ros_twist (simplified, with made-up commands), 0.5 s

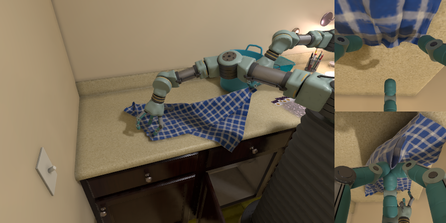R 461 186 189, 4 40 -91, -81 54 20, 0, tips 0 -9 144, 6 6 144, -4 2 143. L 434 735 52, -4 34 -94, -81 -56 -17, 77, tips 0 47 147, 40 -24 147, -40 -23 147. Camera -286 857 674, 77 -23 -59, -28 -96 1

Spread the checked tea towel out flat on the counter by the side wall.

right_twist: {linear: {x: 0.000, y: 0.000, z: 0.000}, angular: {x: 0.00, y: 0.00, z: 0.00}}
right_gripper: {position: 0.011}
right_thumb: {thumb_x: 0.000, thumb_y: 0.000, thumb_z: 0.000}
right_index: {index_x: 0.000, index_y: 0.000, index_z: 0.000}
right_middle: {middle_x: 0.000, middle_y: 0.000, middle_z: 0.000}
left_twist: {linear: {x: 0.001, y: 0.003, z: -0.006}, angular: {x: 0.00, y: 0.00, z: 0.00}}
left_gripper: {position: 0.077}
left_thumb: {thumb_x: 0.000, thumb_y: 0.000, thumb_z: 0.000}
left_index: {index_x: 0.000, index_y: 0.000, index_z: 0.000}
left_middle: {middle_x: 0.000, middle_y: 0.000, middle_z: 0.000}
